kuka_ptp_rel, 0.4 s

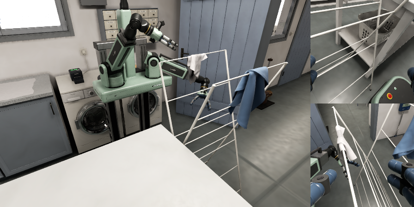R joints -14 136 9 47 -97 53, 391 99 1386, 22 80 -56, 96 -27 0, 73, tips 0 -46 146, 12 45 147, -12 44 147. L joints 63 65 77 50 -95 -21, 384 410 873, 52 -66 -54, -69 -70 19, 126, tips 0 75 145, 12 -74 147, -12 -74 147. Torso joints 704. Camera 1256 -536 1583, -75 45 -48, 52 85 -2

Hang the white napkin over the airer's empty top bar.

R: PTP_REL {A1 10.89, A2 -0.43, A3 3.3, A4 -2.87, A5 -2.73, A6 -0.60}
R: GRIP(73.4)
